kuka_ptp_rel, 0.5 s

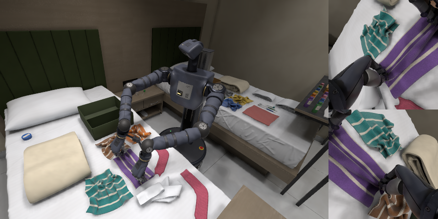R joints 83 15 -102 59 73 -66 50, 653 -101 620, -32 -9 -94, 95 -3 -32, 0, tips 15 43 125, 22 52 126, 5 51 127, -12 47 122, -28 49 109. L joints 72 13 -77 49 60 -70 18, 680 110 619, -28 19 -94, -90 28 32, 0, tips 17 -40 125, 22 -52 126, 7 -50 126, -13 -47 122, -28 -49 109. Torso joints 466. Base. Camera 1055 478 1437, -68 -47 -56, -60 79 7

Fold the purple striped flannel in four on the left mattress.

R: PTP_REL {A1 -2.22, A2 -4.58, A3 1.70, A4 -11.48, A5 3.55, A6 -0.73, A7 -7.55}
L: PTP_REL {A1 0.86, A2 -6.89, A3 0.76, A4 -14.32, A5 2.13, A6 0.57, A7 -7.09}
